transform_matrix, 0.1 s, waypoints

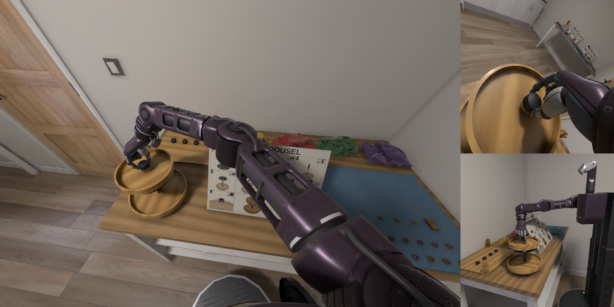R 551 175 218, 0 0 -100, 0 100 0, 12, tips 2 22 105, 24 57 106, 5 37 59, -8 35 52, -18 34 47. Base. Head -16 46. Camera 129 -23 630, 67 -19 -72, -28 -96 0
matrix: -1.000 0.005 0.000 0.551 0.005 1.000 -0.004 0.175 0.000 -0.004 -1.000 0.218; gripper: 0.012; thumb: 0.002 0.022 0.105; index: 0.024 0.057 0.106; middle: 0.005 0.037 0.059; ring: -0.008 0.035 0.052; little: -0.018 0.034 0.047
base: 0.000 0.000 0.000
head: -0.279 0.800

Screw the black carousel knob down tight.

matrix: -1.000 0.010 -0.004 0.551 0.010 1.000 -0.003 0.175 0.004 -0.003 -1.000 0.218; gripper: 0.000; thumb: 0.002 0.022 0.104; index: 0.023 0.057 0.105
head: -0.282 0.800
